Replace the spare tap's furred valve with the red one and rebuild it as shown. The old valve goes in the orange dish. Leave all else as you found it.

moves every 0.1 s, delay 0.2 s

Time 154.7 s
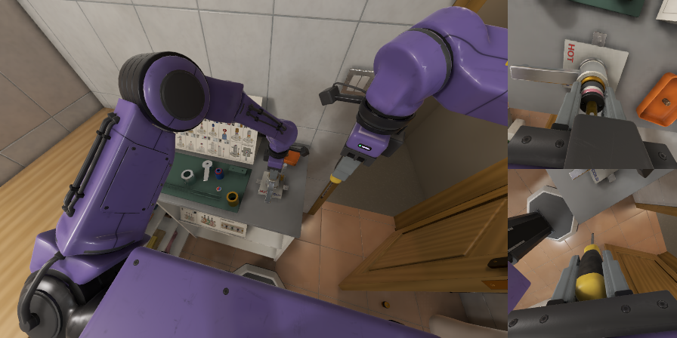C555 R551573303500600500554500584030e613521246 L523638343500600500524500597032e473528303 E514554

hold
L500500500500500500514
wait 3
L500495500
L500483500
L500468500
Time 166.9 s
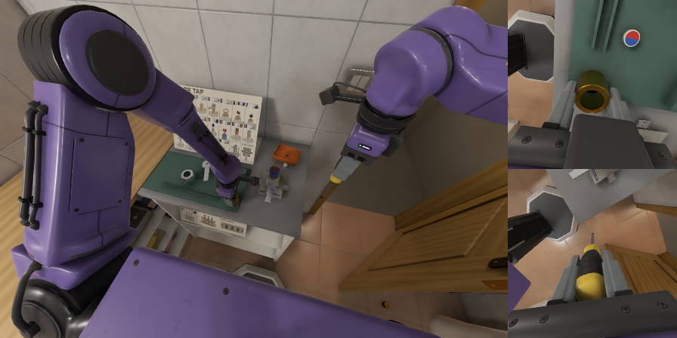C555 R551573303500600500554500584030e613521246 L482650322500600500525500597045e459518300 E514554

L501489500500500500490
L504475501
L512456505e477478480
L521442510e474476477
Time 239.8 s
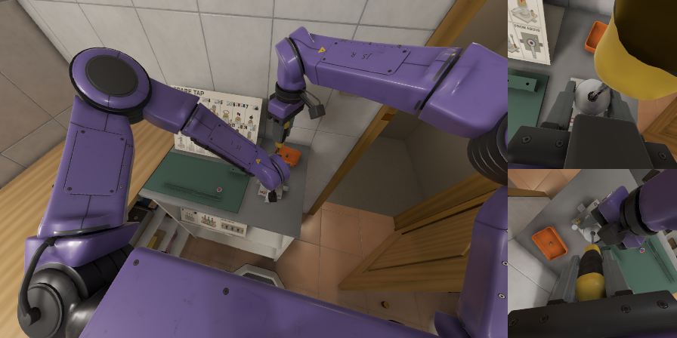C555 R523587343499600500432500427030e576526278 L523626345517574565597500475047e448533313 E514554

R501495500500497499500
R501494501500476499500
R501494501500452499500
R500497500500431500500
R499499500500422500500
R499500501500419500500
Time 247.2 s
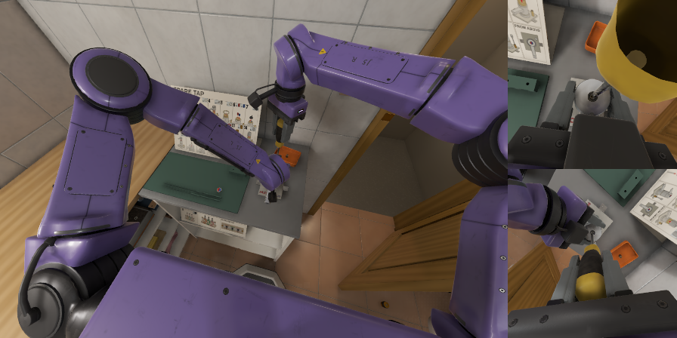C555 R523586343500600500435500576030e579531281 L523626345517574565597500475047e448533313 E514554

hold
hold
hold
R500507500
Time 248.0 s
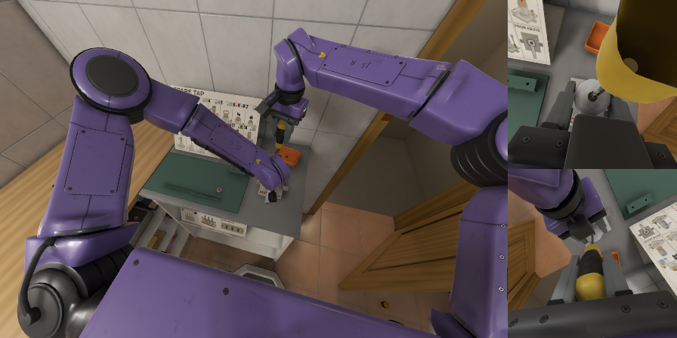C555 R523588343500600500417500556030e580532281 L523626345517574565597500475047e448533313 E514554

R499510501499578500500e498502501
R499510502499581500500e499502501
R500510502499582501500e500502501
R500510502499582501500
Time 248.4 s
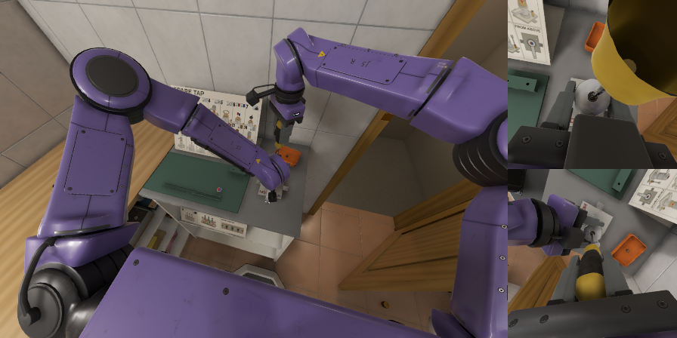C554 R522588343500600501483499599030e579531281 L523625346517574565597500475047e448533314 E514554

R500510502499582500500
R500510502499582500500
R500510502499582500500
R500510502500582500500
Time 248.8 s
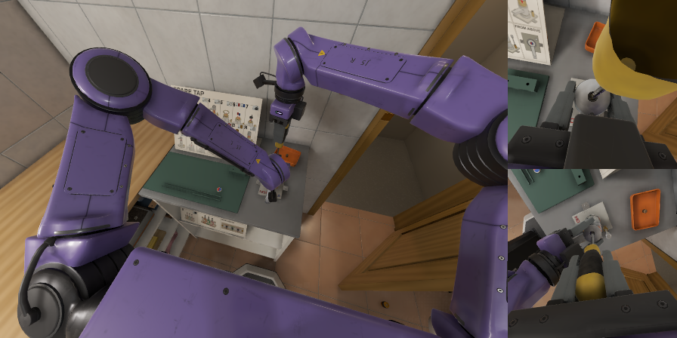C554 R522587344500600500565500576030e578531281 L523625346517574565597500475047e448533314 E514554

R501510502500582500500
R501510502500583500500
R501510502499583500500
R501510502499583500500
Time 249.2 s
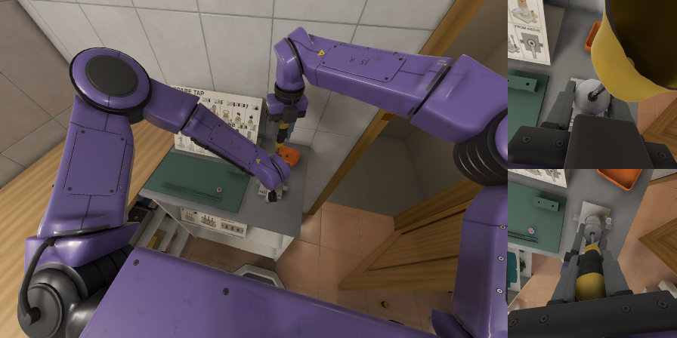C554 R522588344499600500600501497030e578530281 L523625346517574565597500475047e448533314 E514554

R501510501499582500500
R501510501499582499500e498497499
R501510501499582499500
R501510501499582499500
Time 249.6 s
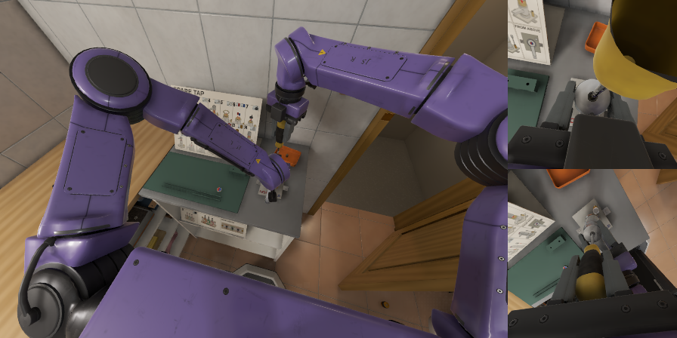C554 R523588344499600500569501427030e578530281 L523625346517574565597500475047e448533314 E514554

R501510500499582499500
R501510500499582499500
R501508500499578500500
R501502500499558500500
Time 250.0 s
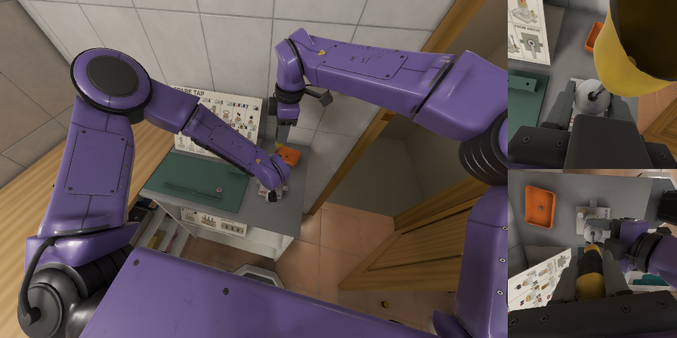C554 R523588344499600500487500401030e577529280 L523626346517574565597500475047e448533314 E514554

R501496500499530500500
R501494501499489499500
R501494501500456499500
R500496500501432499500
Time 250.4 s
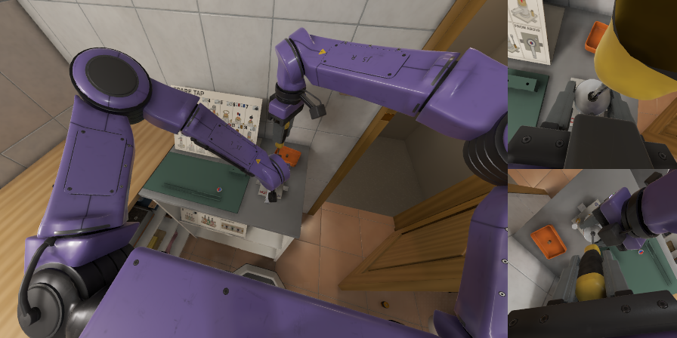C555 R523587343499600500436500423030e577527279 L523626345517574565597500475047e448533313 E514554

R499499500501423500500
R499500500500420500500
R499499501500419500500
R499500500500419500500
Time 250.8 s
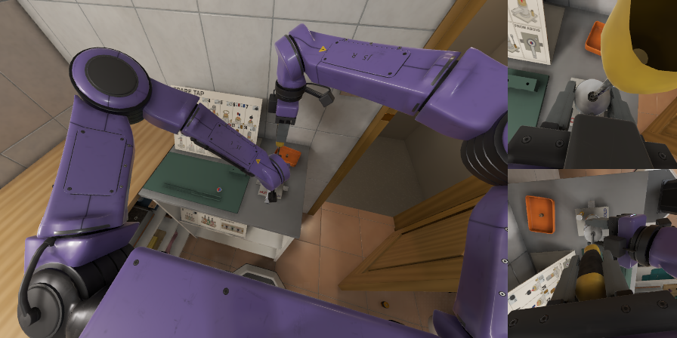C555 R523586343500600500508500400030e577528279 L523626345517574565597500475047e448533313 E514554

R499500500501418500500
R499500500501418500500
R499499500501418500500
R500500499500419500500
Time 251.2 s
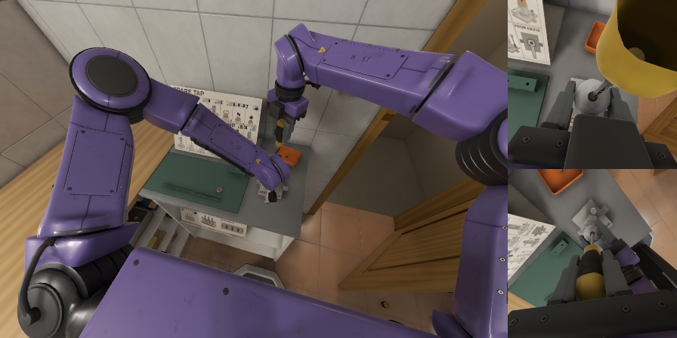C555 R523587344500600500575500434030e578529280 L523626345517574565597500475047e448533313 E514554

R500500499500419500500
R499500499500419500500e499500500
R499500499500418500500
R499499499500418500500
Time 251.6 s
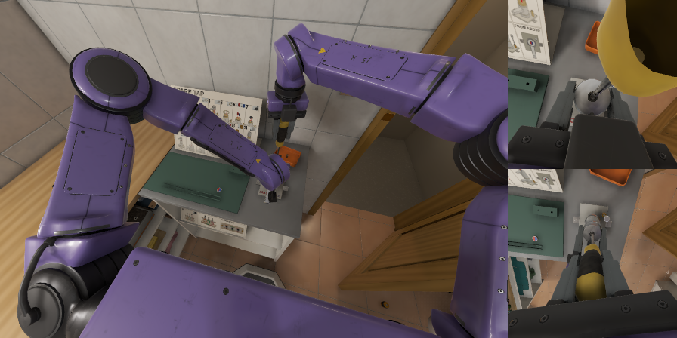C555 R523587343500600500599500517030e578530280 L523626345517574565597500475047e448533313 E514554

R500499499500418500500
R500500499500418500500
R501500499500419500500
R501500499500419500500
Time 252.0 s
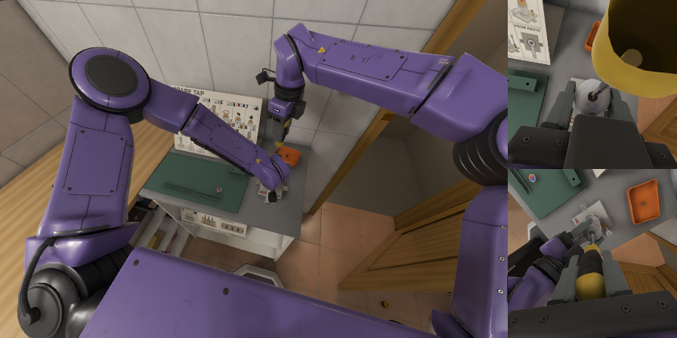C555 R522586343500600500539500592030e578530280 L523626345517574565597500475047e448533313 E514554

R501500499500419500500
R500500499500418500500
R500500499500422500500
R500499500500443500500
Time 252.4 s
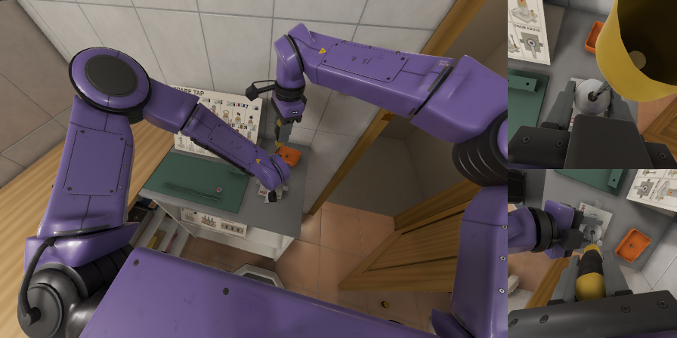C555 R523586343500600500464500593030e579531281 L523626345517574565597500475047e448533313 E514554

R500499500500467500500
hold
R500500499
hold
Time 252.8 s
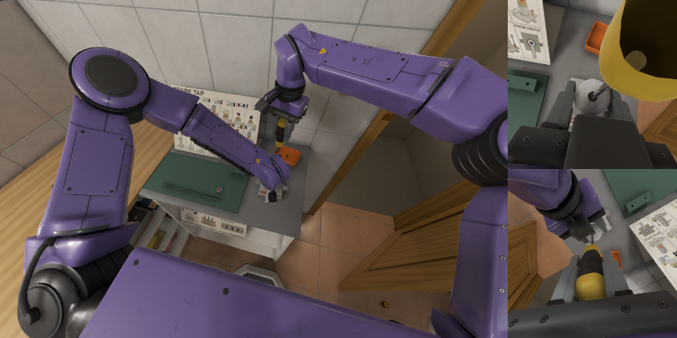C555 R523586343500600500417500555030e579531281 L523626345517574565597500475047e448533313 E514554

hold
R500507500
R500513500500504500500
R500514500500524500500
R500510500500548500500
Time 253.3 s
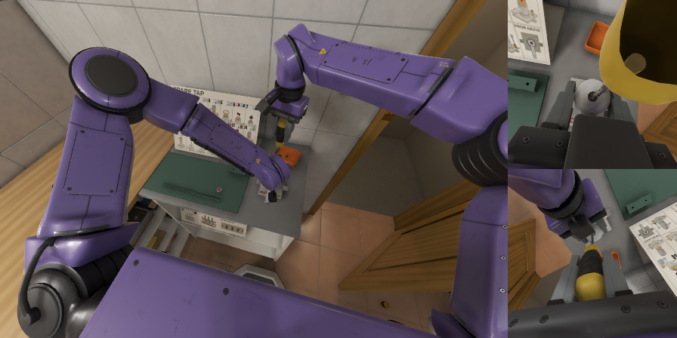C555 R523587343500600500416500555030e580532281 L523626345517574565597500475047e448533313 E514554

R500510500499568500500e500501500
R500510501499578500500
R500510502499581500500
R500510502499582500500
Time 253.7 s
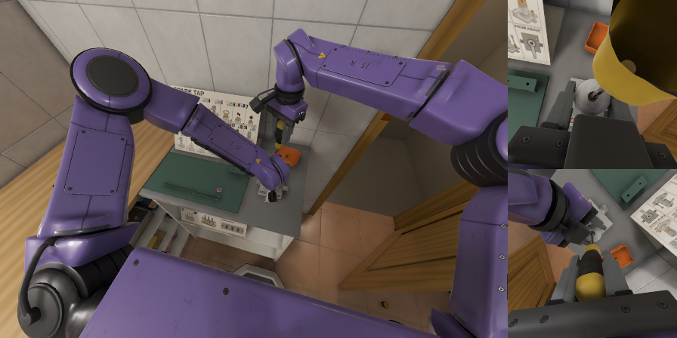C554 R523588343500600501452499588030e580532282 L523626346517574565597500475047e448533314 E514554

R500510502499583500500
R500510502499583500500
R500510502499583500500
R500510502500582500500
